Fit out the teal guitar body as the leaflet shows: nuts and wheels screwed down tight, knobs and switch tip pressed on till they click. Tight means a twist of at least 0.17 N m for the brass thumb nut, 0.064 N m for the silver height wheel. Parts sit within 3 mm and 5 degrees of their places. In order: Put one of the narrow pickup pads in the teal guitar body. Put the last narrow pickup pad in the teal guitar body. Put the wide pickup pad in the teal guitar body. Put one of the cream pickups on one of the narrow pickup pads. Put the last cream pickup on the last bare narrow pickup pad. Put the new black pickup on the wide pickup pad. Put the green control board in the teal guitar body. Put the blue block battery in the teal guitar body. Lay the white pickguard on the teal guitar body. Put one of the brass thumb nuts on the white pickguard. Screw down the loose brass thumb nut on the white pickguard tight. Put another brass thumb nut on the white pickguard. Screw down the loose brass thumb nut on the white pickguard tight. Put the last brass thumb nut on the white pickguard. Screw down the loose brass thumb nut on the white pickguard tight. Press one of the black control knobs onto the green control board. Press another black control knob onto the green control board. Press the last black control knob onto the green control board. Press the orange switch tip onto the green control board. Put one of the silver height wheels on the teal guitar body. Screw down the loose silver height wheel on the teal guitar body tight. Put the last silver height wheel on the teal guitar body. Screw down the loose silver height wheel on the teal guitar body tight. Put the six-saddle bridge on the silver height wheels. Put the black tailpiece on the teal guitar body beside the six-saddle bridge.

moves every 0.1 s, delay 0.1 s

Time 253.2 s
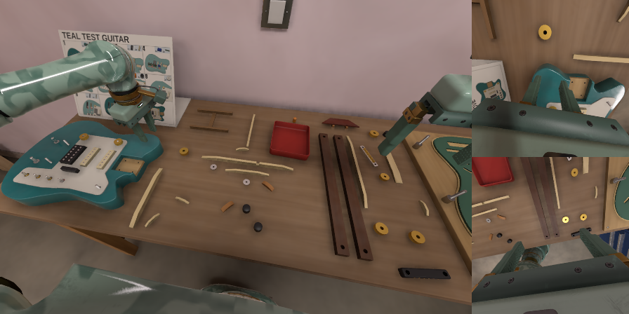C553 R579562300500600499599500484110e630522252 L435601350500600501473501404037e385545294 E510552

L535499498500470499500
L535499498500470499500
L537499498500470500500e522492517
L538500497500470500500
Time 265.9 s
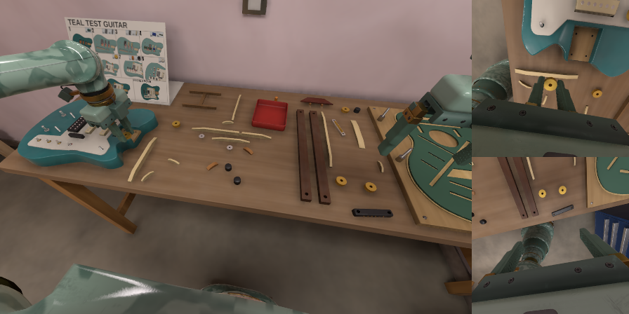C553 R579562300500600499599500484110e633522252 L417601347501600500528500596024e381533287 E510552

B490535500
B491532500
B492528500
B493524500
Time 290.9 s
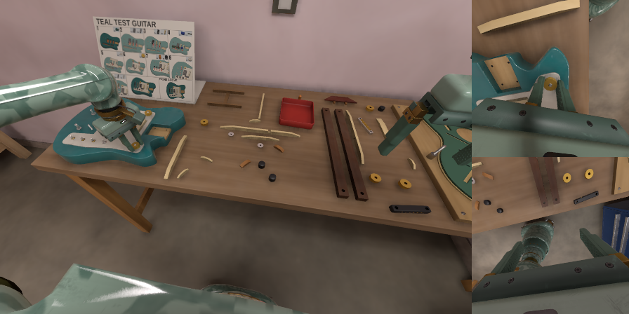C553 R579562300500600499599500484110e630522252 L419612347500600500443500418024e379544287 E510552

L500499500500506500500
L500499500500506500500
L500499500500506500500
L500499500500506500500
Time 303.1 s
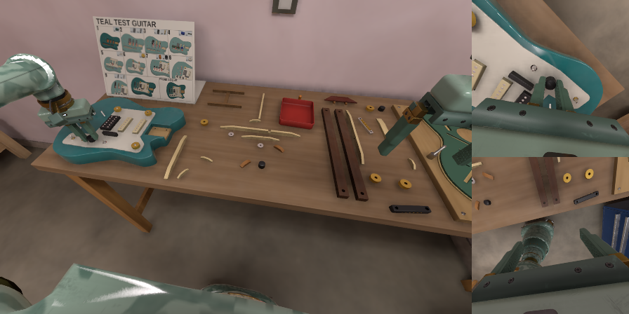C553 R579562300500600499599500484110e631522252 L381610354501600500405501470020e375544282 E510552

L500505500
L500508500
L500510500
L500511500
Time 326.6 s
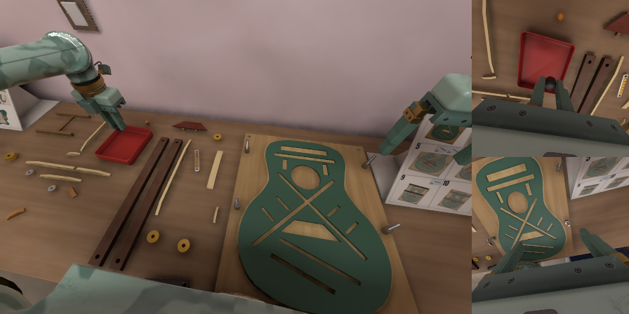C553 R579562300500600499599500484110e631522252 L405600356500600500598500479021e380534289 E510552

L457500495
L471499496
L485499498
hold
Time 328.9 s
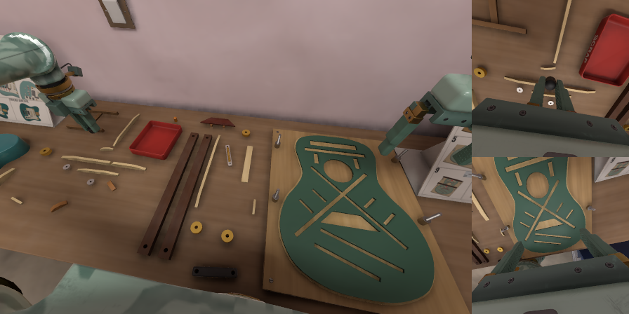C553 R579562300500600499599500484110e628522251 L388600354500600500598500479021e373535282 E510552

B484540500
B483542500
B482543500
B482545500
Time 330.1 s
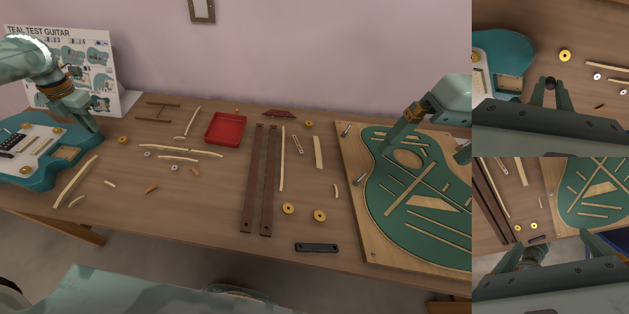C553 R579562300500600499599500484110e631522252 L388600354500600500598500479021e376535283 E510552

B480550500
B480549500
L500499499 B481548501
B481548500
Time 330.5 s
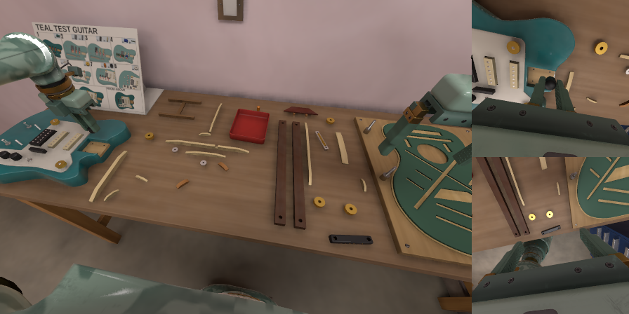C553 R579562300500600499599500484110e631522252 L388600354500600500598500479021e376535283 E510552

B481546500
B481547500
B482545500
B483542500
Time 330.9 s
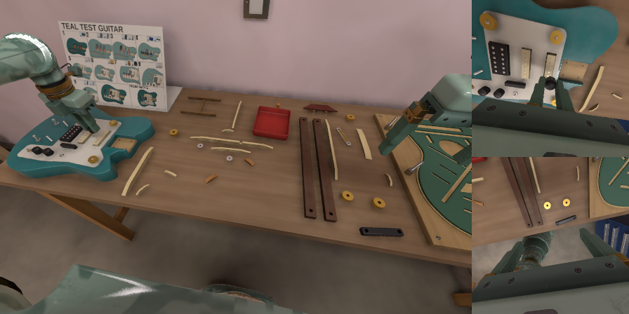C553 R579562300500600499599500484110e630522252 L388600354500600500598500479021e375535283 E510552

B483541501
B484539501
B485538500
B486536500
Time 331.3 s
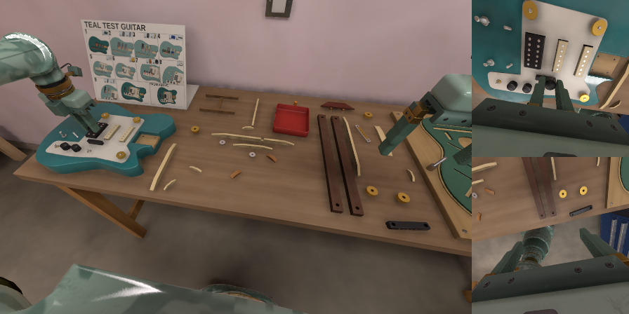C553 R579562300500600499599500484110e630522252 L388600354500600500598500479021e375535283 E510552

B487533500
B488530500
B488528500
B489526500
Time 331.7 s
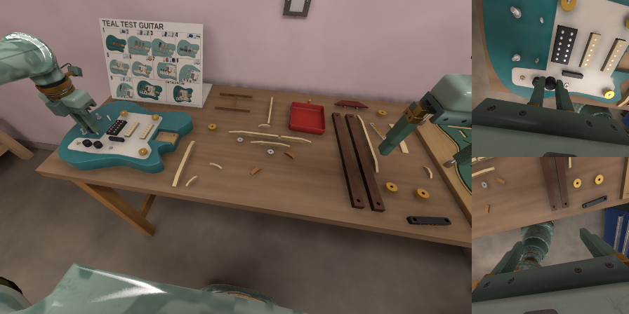C553 R579562300500600499599500484110e631522252 L388600354500600500598500479021e376535283 E510552

B491523500
B492521500
B493517500
B494514500
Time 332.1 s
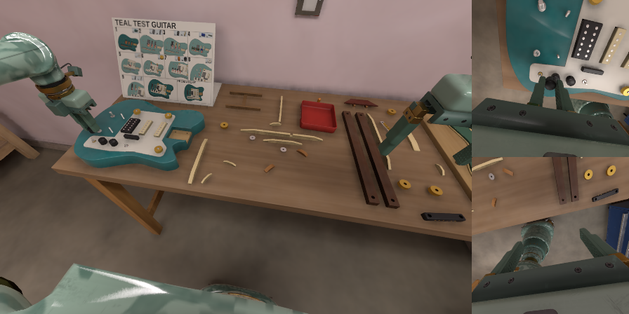C553 R579562300500600499599500484110e630522251 L388600354500600500598500479021e375535283 E510552

B495512500
B496509500
B498505500
B499502500
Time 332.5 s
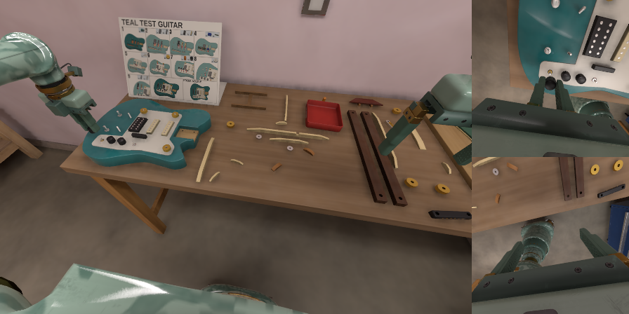C553 R579562300500600499599500484110e631522252 L388600354500600500598500479021e376535283 E510552

hold
hold
hold
L501505503
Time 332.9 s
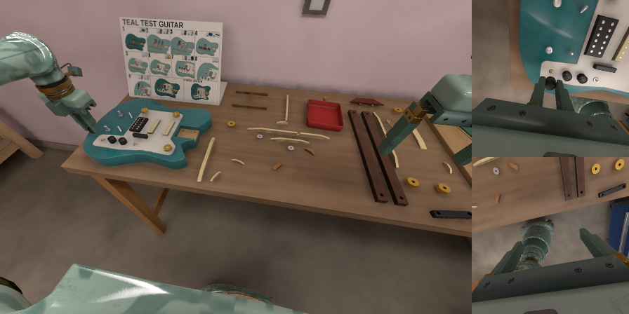C553 R579562300500600499599500484110e630522252 L388600354500600500598500479021e375535283 E510552

L502509506
L502510507
L502508506
L501504503
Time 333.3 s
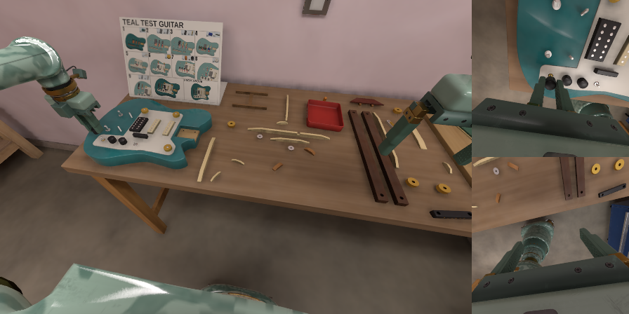C553 R579562300500600499599500484110e630522252 L388603356500600500598500479021e377536285 E510552

hold
hold
hold
L500500498
L500500496
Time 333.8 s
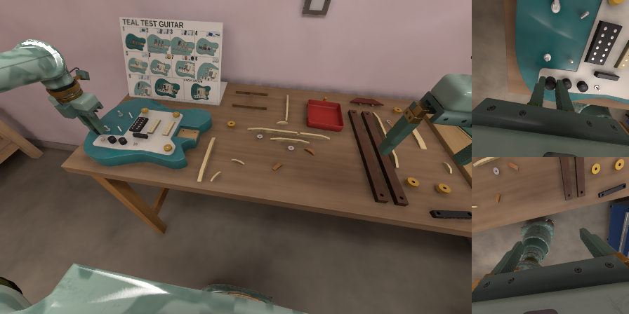C553 R579562300500600499599500484110e630522252 L389604357500600500598500479021e378537286 E510552

L500501496
L500501496500501500500
L500501496
L500500496
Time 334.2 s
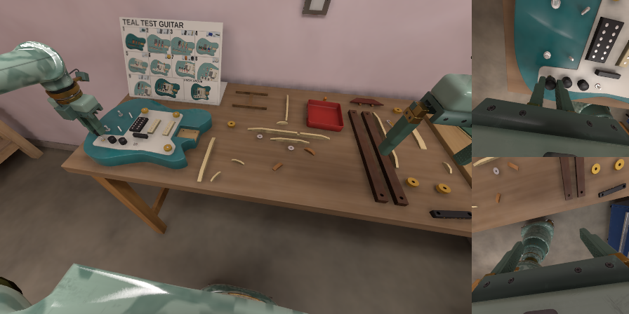C553 R579562300500600499599500484110e631522252 L389605356500600500598500478021e377537285 E510552

L500502497
L500504499
L500505500
L500505500
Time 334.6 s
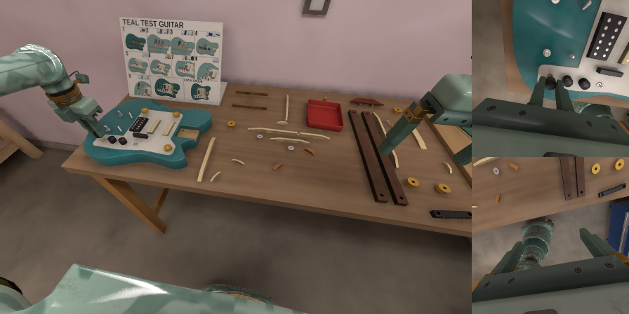C553 R579562300500600499599500484110e630522252 L389606355500600500598500478021e376537284 E510552

L500505499
L500505499
L500504499
L500505500
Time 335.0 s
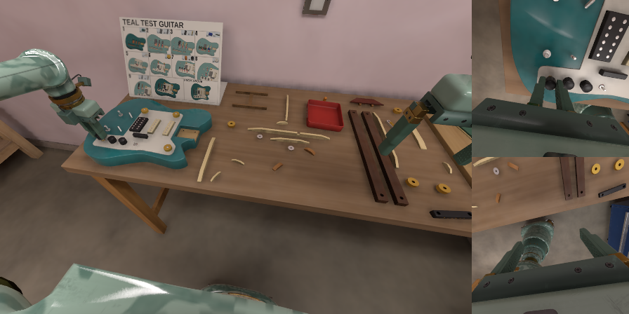C553 R579562300500600499599500484110e630522252 L389608355500600500598500478021e377538284 E510552

L500505500
L500505500
L500505499
L500506499
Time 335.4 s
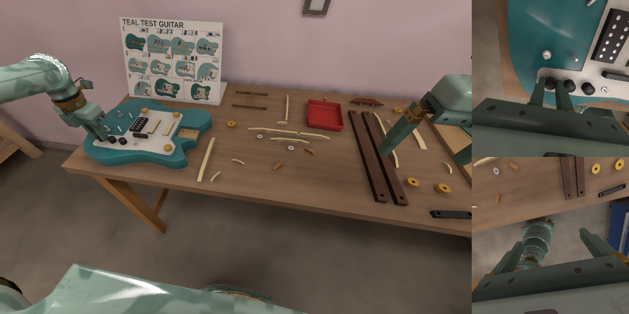C553 R579562300500600499599500484110e630522252 L389610355500600500598500478021e377539285 E510552

L500508499500500500500
L500509500
L500511499
L500512499
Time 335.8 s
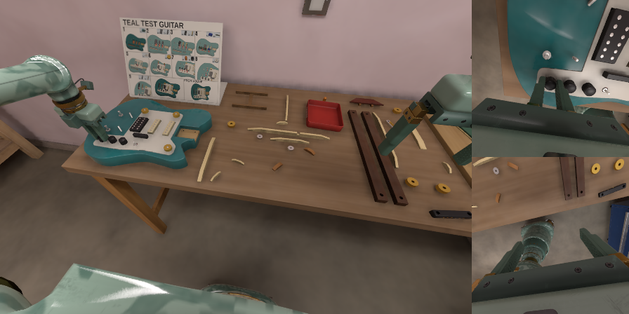C552 R579562300500600499599500484110e630522252 L388611355500600501598501478021e377539285 E510552

L499500501500500500500
L500498500
hold
hold
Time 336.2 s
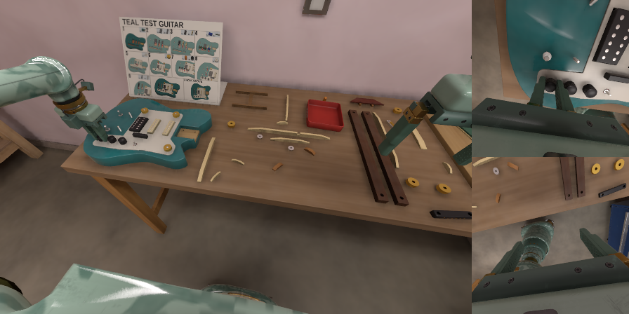C553 R579562300500600499599500484110e631522251 L389612355500600501598501478021e377539284 E510552

hold
L500499500
hold
L500502499
L500505499
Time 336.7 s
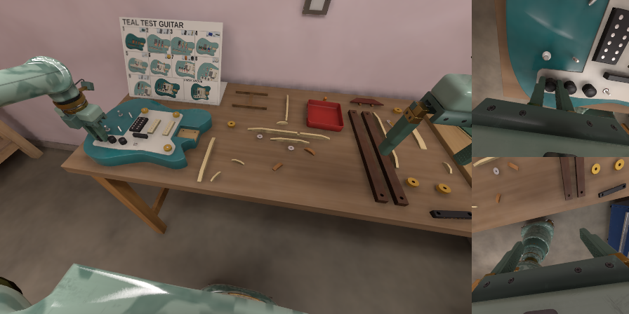C553 R579562300500600499599500484110e631522252 L389612355500600501598501478020e377539284 E510552

L500507499
L500508499499500500500
hold
hold
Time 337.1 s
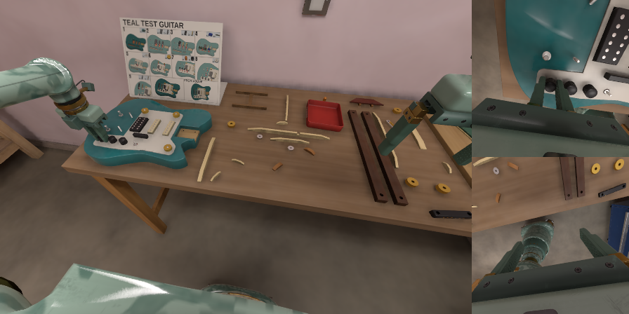C552 R579562300500600499599500484110e630522252 L389612355500600501598501478020e377540285 E510552

L500500501500500500500
hold
hold
L500501500
L500500500500500500500
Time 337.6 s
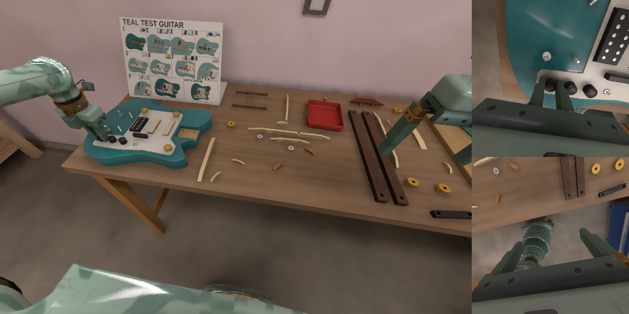C553 R579562300500600499599500484110e631522252 L389612355500600501598501478020e377540285 E510552

hold
hold
hold
hold
L500500500500500500514
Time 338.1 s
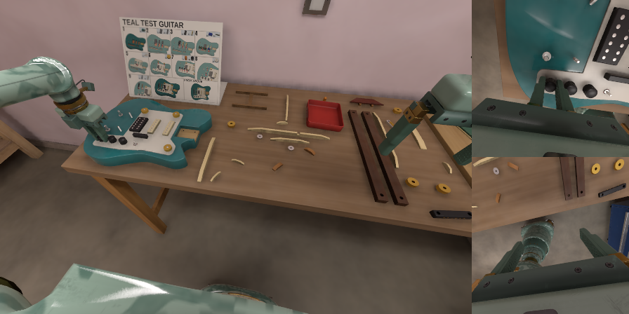C553 R579562300500600499599500484110e630522252 L389612355500600501598501478020e377540285 E510552

L500500500500500500508
hold
hold
L501495499
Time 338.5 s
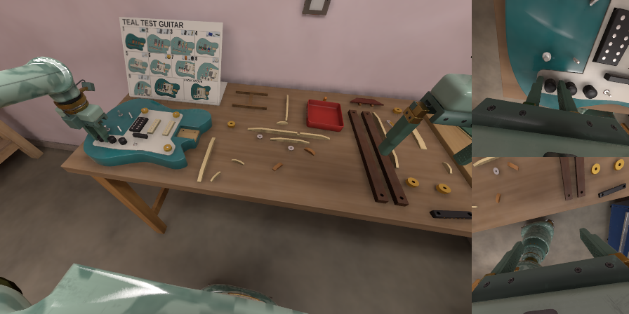C553 R579562300500600499599500484110e631522252 L389612355500600501598501478028e377540285 E510552

L503487499
L513481502
L531479507
L551481512500500499500
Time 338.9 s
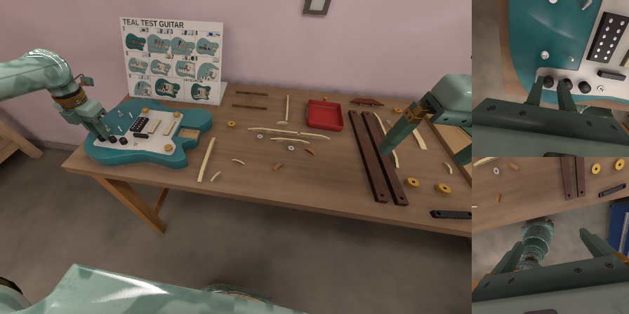C553 R579562300500600499599500484110e631522252 L392607356499600501598501478028e377538285 E510552

L557489513
L557496514
L556499514
L556499514499500499500e533496529
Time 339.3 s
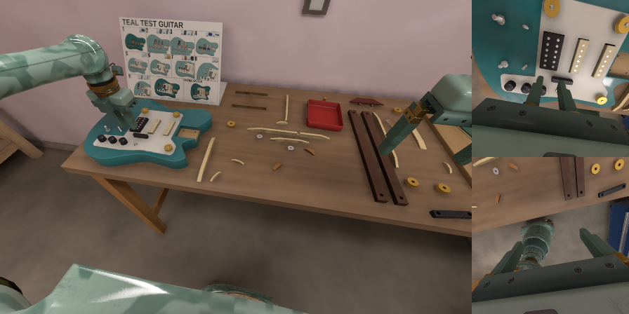C553 R579562300500600499599500484110e630522252 L416603362499600500598501478028e385537294 E510552

L557499514
L557499514
L554500512
L548500511
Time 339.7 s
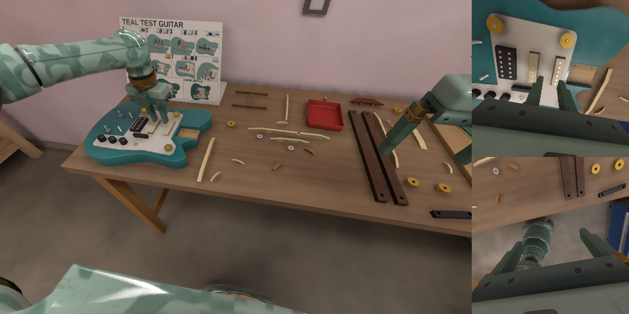C553 R579562300500600499599500484110e630522252 L440603368500600499598500478028e400536306 E510552

L536499508
L522499505
L509499502
hold
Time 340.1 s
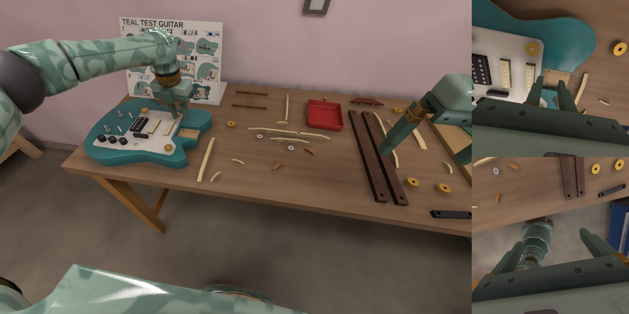C553 R579562300500600499599500484110e630522252 L454603371500600499598500478028e412536312 E510552

L500500500500500500500
L500500500
hold
hold
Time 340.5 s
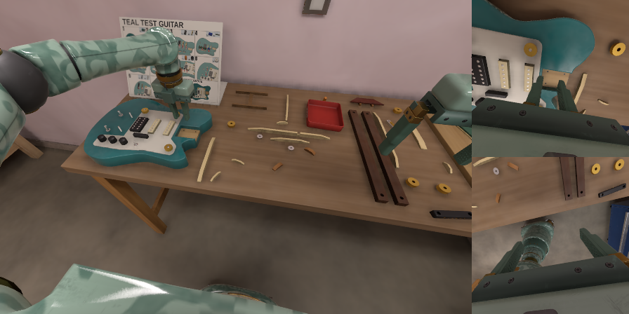C553 R579562300500600499599500484110e630522252 L454603372500600499598500478028e413536313 E510552

B502497500
B504493500
B506489500
B508485500
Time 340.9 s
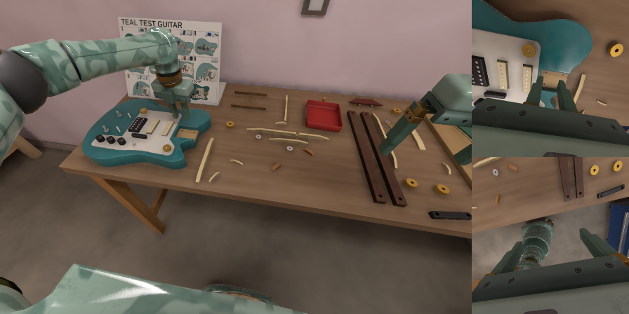C553 R579562300500600499599500484110e630522251 L454603372500600499598499478028e413536313 E510552

B510481500
B512477500
B514474500
B516471500
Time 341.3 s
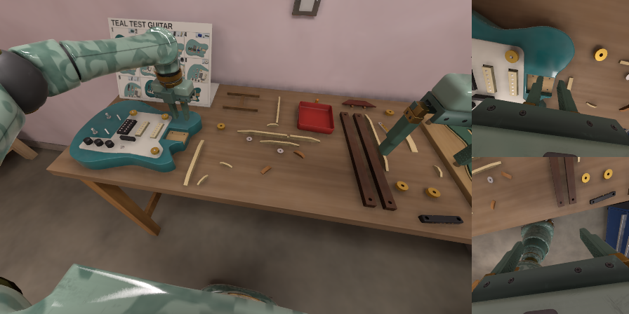C553 R579562300500600499599500484110e629522251 L454603372500600499598499478028e412536312 E510552

B517468499
B519464499
B521461500
B522459500
